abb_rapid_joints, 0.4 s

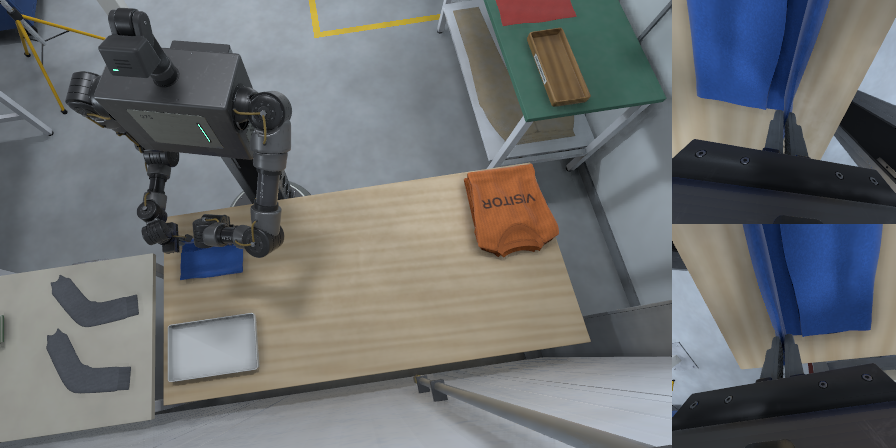R joints -8 -3 -6 102 -24 -102 -76, 323 -184 90, -12 -4 -99, 95 27 -12, 5. L joints 51 2 -107 90 -69 -33 102, 270 11 90, -12 -3 -99, -96 -27 12, 5. Torso joints 937. Base. Camera 666 566 1590, -31 -9 -95, -14 99 -5
T_ROB_R: MoveAbsJ [-8.0,-2.7,-6.3,101.8,-23.7,-102.0,-76.2], vmax, fine, tool0;
T_ROB_R: g_MoveTo 4.7;
T_ROB_L: MoveAbsJ [50.7,1.9,-107.5,90.0,-69.0,-32.5,102.0], vmax, fine, tool0;
T_ROB_L: g_MoveTo 4.5;
Set_torso [936.9];
Set_base [0.0,0.0,0.0];

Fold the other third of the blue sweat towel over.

T_ROB_R: MoveAbsJ [0.7,-3.7,-7.2,91.1,-22.7,-104.5,-75.6], vmax, fine, tool0;
T_ROB_R: g_MoveTo 0.0;
T_ROB_L: MoveAbsJ [52.6,3.9,-105.0,82.2,-66.3,-23.5,91.5], vmax, fine, tool0;
T_ROB_L: g_MoveTo 0.0;
